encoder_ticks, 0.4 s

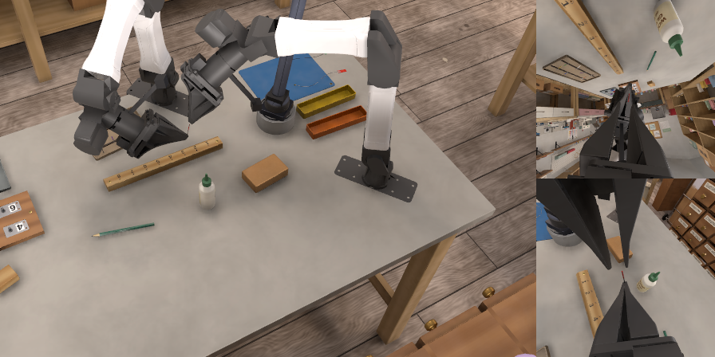R joints 8 8 113 73 38 45, 267 -117 148, -26 76 -59, 76 54 37, 0. L joints 76 7 94 34 116 -1, 239 -104 187, 58 -51 -64, 80 50 32, 18. Camera 1038 384 1178, -57 -21 -79, -42 91 6
2136,2141,3337,2877,2477,2560,0,2911,2131,3116,2433,3363,2034,18

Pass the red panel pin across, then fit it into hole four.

2136,2141,3337,2877,2477,2560,0,2897,2131,3158,2385,3363,2034,18
